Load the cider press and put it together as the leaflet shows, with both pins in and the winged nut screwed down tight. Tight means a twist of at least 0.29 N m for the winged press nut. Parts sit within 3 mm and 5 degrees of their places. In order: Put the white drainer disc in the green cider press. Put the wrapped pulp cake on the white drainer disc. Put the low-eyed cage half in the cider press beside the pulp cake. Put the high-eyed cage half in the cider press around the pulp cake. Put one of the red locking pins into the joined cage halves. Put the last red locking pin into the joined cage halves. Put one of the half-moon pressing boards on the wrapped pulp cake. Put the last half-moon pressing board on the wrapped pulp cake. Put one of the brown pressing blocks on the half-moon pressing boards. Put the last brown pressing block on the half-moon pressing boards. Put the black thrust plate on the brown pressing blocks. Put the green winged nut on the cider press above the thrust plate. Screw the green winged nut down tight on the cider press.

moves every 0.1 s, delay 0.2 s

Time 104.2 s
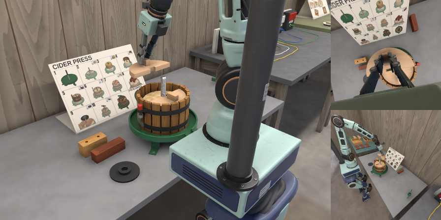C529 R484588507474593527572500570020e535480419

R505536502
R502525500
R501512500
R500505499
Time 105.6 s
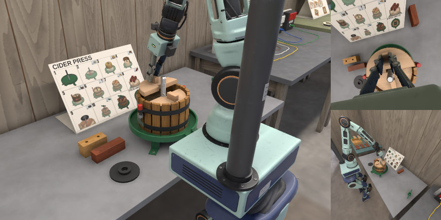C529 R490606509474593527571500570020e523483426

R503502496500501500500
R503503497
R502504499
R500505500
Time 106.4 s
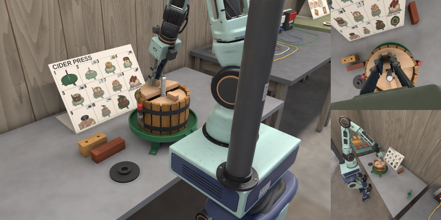C529 R491609507474593527572500569020e523483427

hold
hold
R500504500
R500511500
R501515500
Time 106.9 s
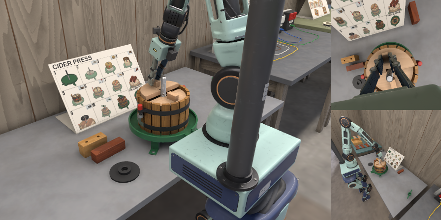C529 R491610507474593527572500570020e523483427

R500512499
R500508499
hold
hold
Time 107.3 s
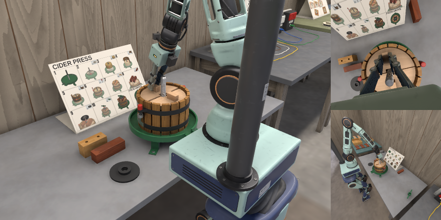C529 R491615507474593527572500569020e520485430

hold
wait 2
R500501500500500500539
hold
hold
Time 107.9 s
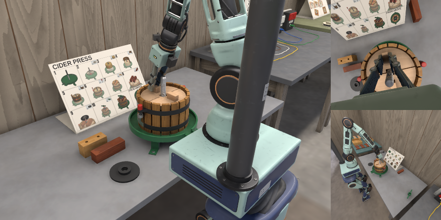C529 R491616507474593527572500570020e520485431

hold
hold
hold
R500494500
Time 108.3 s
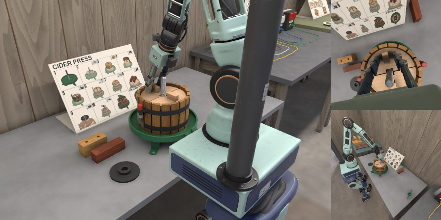C529 R491616507474593527572500570055e520485431

R500484500
R500473500
R500465500
R500466500
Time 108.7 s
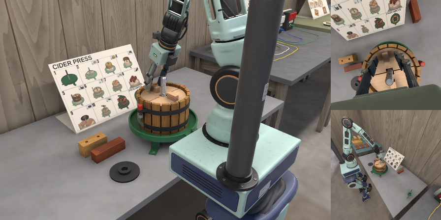C529 R491613507474593527572500570059e522484429

R501474500
R501486500
R500494501
hold
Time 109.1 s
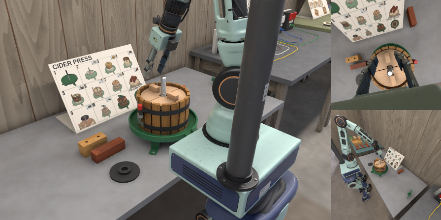C529 R491600507474593527572500570059e530481422

hold
hold
B500499500
B500496500
B500492500
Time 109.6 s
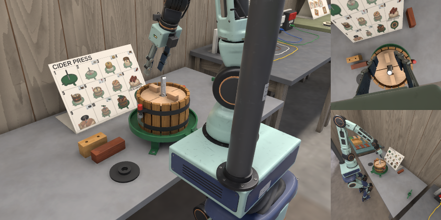C529 R491598507474593527572500570059e532480421

B500487500
B500483500
B500479499
B500476499
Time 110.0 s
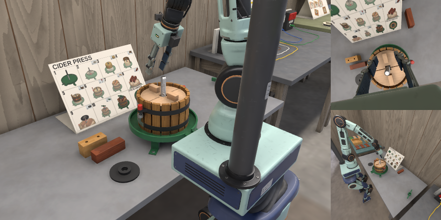C529 R493598509475593527572499570059e534480423

B499473499
B499470500
B500467500
B500465499
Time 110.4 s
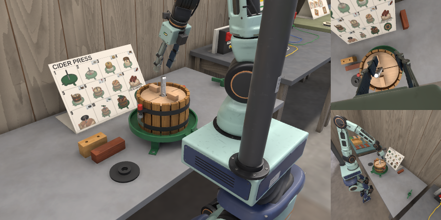C529 R501598516475593527572499569059e541480431

B500464499
R500500499 B500464499
B500463499
B499462499
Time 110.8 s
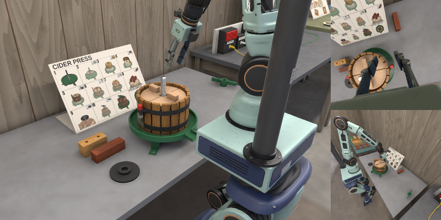C529 R512598527475593527572500569059e552480441

B499462499
B500464499
B500466500
B500467500
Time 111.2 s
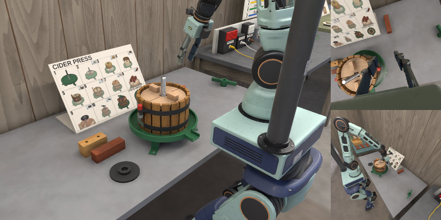C529 R525598538475593527572500569059e564480452

B500469499
B500472499
B500475500
B500478500
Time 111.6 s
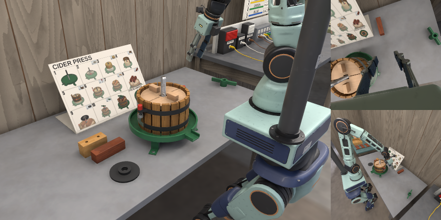C529 R535598548475593527572500569059e575480462

B500482499
B500486499
B500491500
B500495500
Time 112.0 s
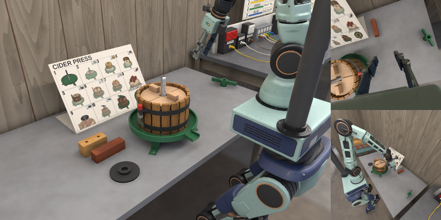C529 R542598555475593527572500569059e582480469

hold
hold
hold
R495496503499500499500
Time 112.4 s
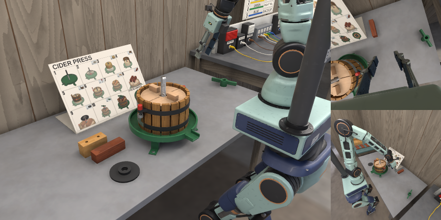C529 R544598557475593527573500569059e584480471

R488493507498500498500
R477501513496500497500
R468512518495500495500
R460524523494500494500
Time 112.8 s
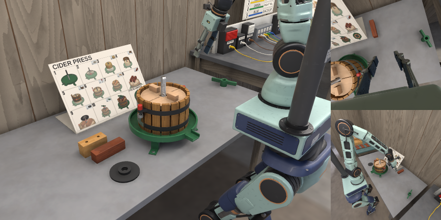C529 R542597558476594526573500569059e581481472

R458531524494500494500
R457536525493500494500
R458537524494500494500
R459539523494500495500
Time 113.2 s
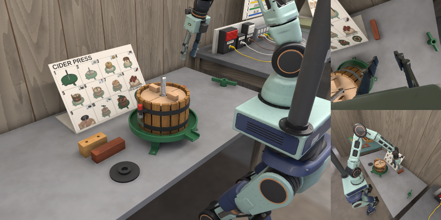C529 R526605568485597517573500569059e557492483

R460542523495500495500
R463543522495500495500e467558531
R465544520495500496500
R472541516497500497500
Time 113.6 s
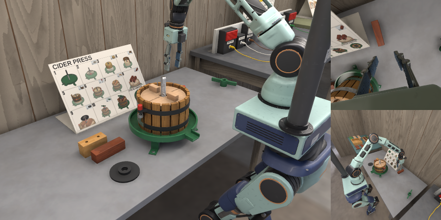C529 R508623578494600507573500569059e537513499

R481535512498500498500
R489525507
R494516504
R498507502
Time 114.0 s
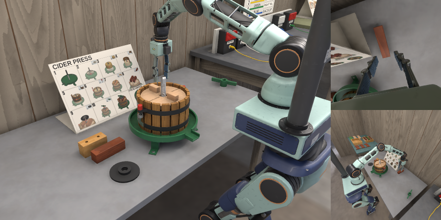C529 R496641585501600499573500569059e529537511

hold
hold
R500500500
hold
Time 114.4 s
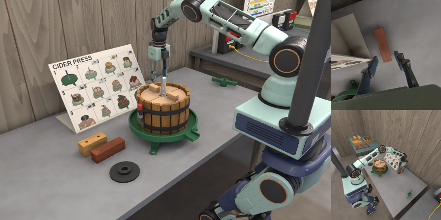C529 R495645586501600500573500569059e529541513

hold
hold
R499508500
R499516500
R499519500
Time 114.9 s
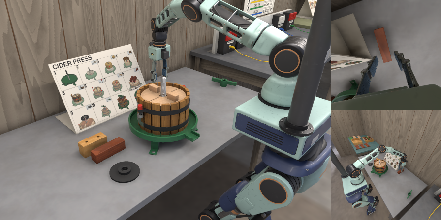C529 R495645586500600500573500569059e529541512

R499517500500500500500
R500514499
R500511500
R500505500
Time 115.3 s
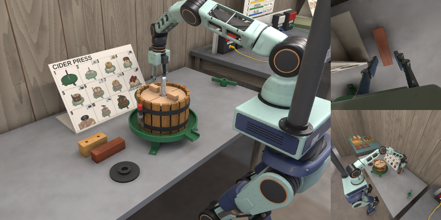C529 R494652586501600500573500569059e528545514

R500502500
hold
hold
hold
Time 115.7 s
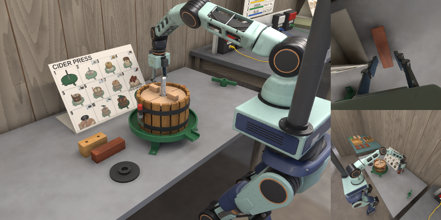C529 R495655586501600500573500569059e528547514

R500500500500500500460
R500500500500500500460
R500500500500500500460
R500500500500500500460
R500500500500500500464
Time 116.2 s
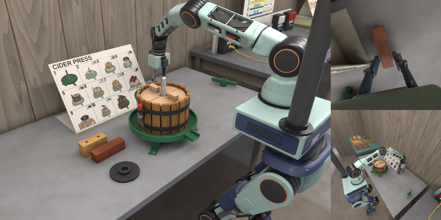C529 R495655586501600500573500569041e528547514

hold
R500494500
R500484500
R501470498
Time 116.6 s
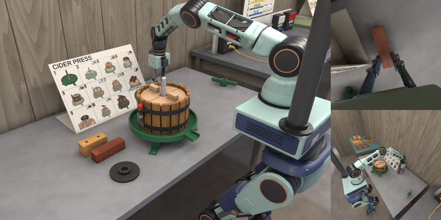C529 R495655586501600500573500569035e528546514

R501457494e501473487
R503448487e502464481
R504443480e504458476
R506444473e507456471
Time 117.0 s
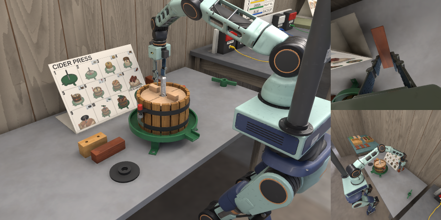C529 R495641584500600500573500569035e529539511

R507447466e509456466
R508451459
R510455455499499499500
R510461451
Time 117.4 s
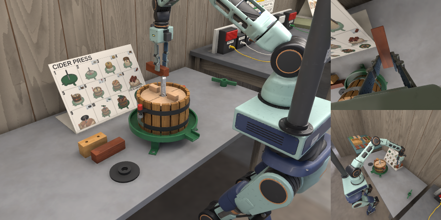C529 R497617571500600500573500569035e532519498

R511465448
R512469444
R512473442e531469459
R512479442
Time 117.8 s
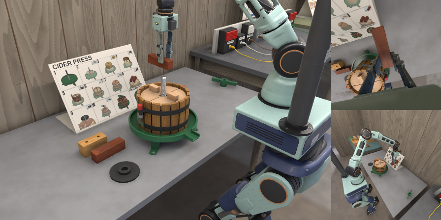C529 R502601550500600500572500569035e541501480

R512485440
R513491440
R513498439499499499500
R511508445
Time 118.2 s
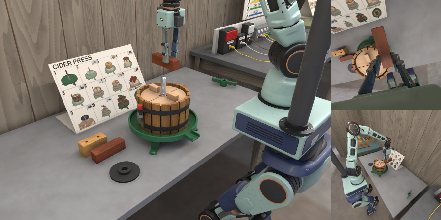C529 R507593524500600500572500569035e557488464

R509517458
R506521472
R503518486
R501512495
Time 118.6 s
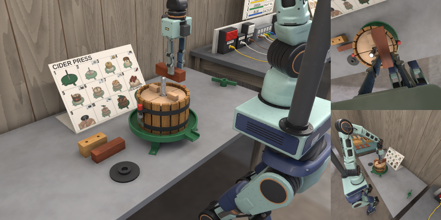C529 R511598503501600500571500570035e572482459

R500506499
hold
hold
hold
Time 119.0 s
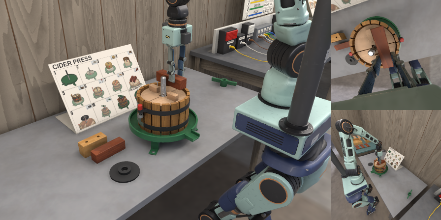C529 R512602500501600499571500570035e570483458

hold
R497505497501500500500
R494511495
R496515496e487504494
R499516499500500501500e487504495
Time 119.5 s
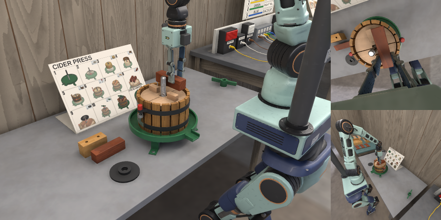C529 R511604500501600500571499570035e569483458

R500513500e491503498
R500509501
R500504500
hold
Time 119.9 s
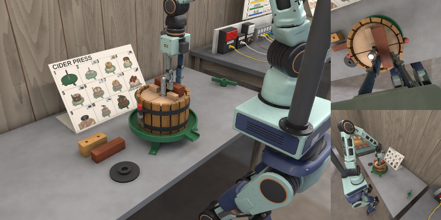C529 R510610499500600500571500570035e564485456

hold
hold
hold
R500500500500500500517
hold
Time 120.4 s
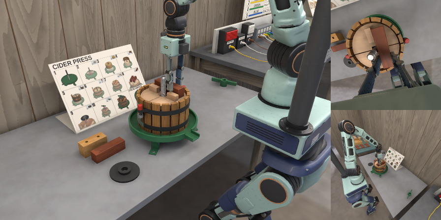C529 R510611499500600500571500570035e563485456

hold
hold
R500495500
R500485500
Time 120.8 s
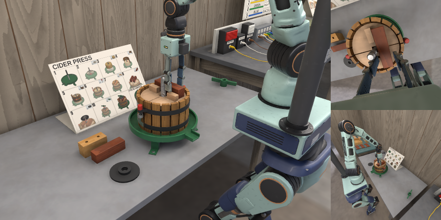C529 R510611499500600500571500570053e563485456

R497473498
R492463495
R484461490
R475466485
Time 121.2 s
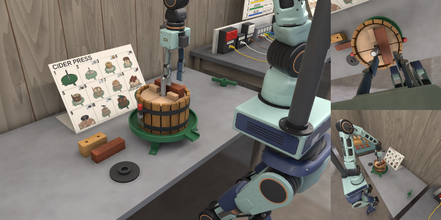C529 R509602499500600500571500570053e568483457

R465479479
R456494474
R451508471e459518479
R451519471500499500500
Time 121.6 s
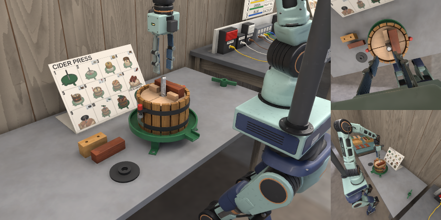C529 R497590491500600500571500570053e570483455

R452528471
R455535473
R458541475
R461544477
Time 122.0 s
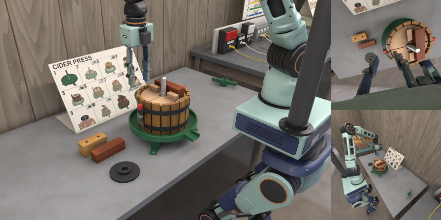C529 R476598479501600501571498571053e551492447

R464547479
R467551481
R471554484e468538492
R477554487e472538494
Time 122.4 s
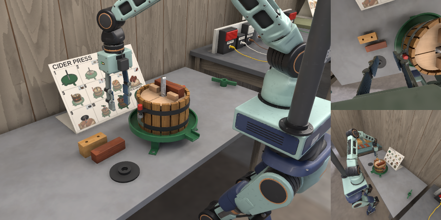C529 R459618470502600501571498571053e534506442

R483553490499499501500e476535497
R488547494
R494537497
R497525499
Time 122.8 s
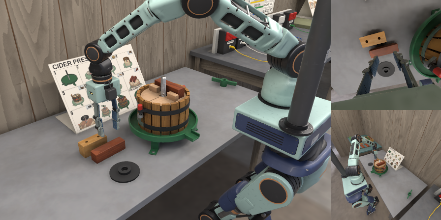C529 R450640465502600500570498571053e521523440

R499513500
R500506500
hold
hold
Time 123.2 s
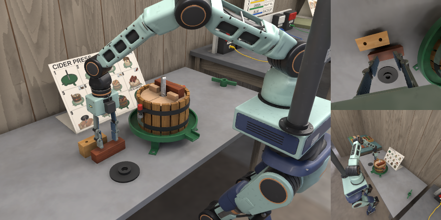C529 R449650464501600500570499571053e517530440

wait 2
R500500500500500500540
R500500500500500500540
R500500500500500500540
R500500500500500500540
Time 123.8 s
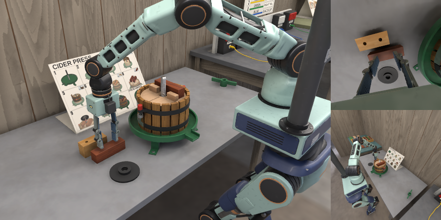C529 R449650464501600500570499571053e517530440

R500500500500500500540
R500500500500500500540
R500500500500500500539
hold
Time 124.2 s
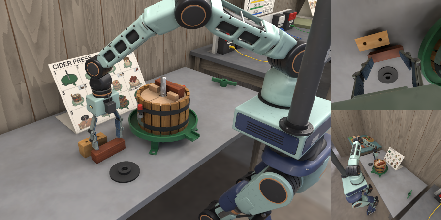C529 R449650464501600500570499571099e517530440

hold
hold
hold
hold
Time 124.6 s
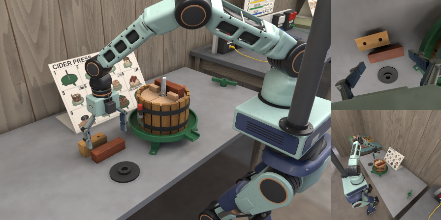C529 R449650464501600500570499571138e517530440

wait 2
R500510500
R500519500500500501500
R500524501
R500521501
R500517500
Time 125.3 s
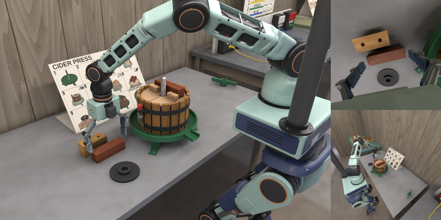C529 R449655464500600500570500571138e516532441

R500512500
R500506500
R500503500
hold
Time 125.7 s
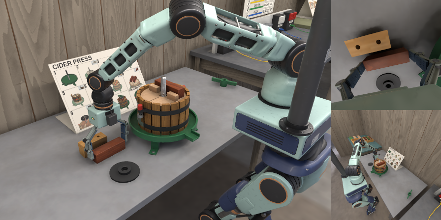C529 R449662464500600500570500571138e514536441

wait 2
R500500500500500500460
R500500500500500500460
R500500500500500500460
R500500500500500500460
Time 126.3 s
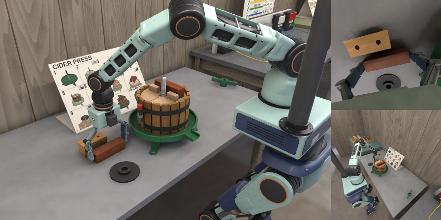C529 R449662464500600500570500571138e514537441

R500500500500500500490
R500500500500500500490
R500495500500500500490
R500485500
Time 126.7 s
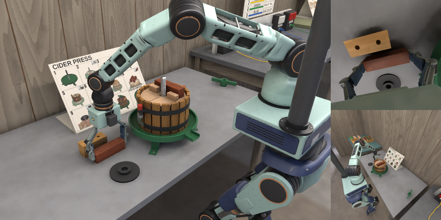C529 R449662464500600500570500571130e514537441

R501470501
R502456501500498500500
R505446502500495499500e517469497
R508440505500492499500
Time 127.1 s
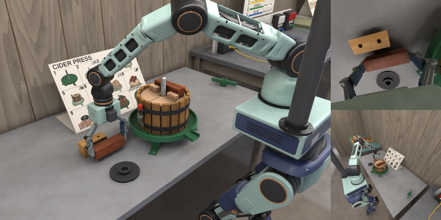C529 R449655464500600500570500571129e516532441

R511439507500488499500
R516439511500483499500
R521444514500478499500
R526447517500473500500
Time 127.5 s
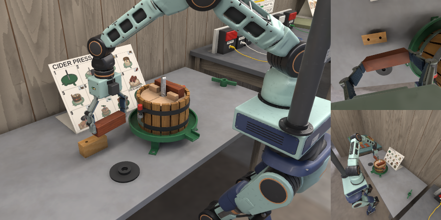C529 R452630466500600500561500579129e525516442

R531454520500469499500
R533464521501467499500e532472515
R535473523501464499500e531476515
R538481524500462499500e530478517
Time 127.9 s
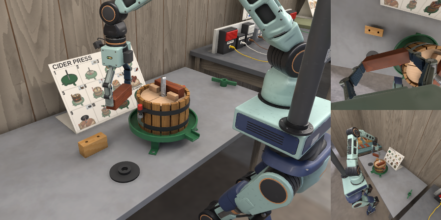C529 R463608473499600499526501597129e539500449

R538490525500462499500
R537499524500462499500
R534508522500465499500
R529517519500471499500
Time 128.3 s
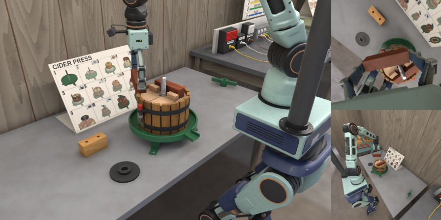C529 R480599483500600499470500595129e553490456

R520520513500480499500
R510517506501489499500
R504511502
R501505501
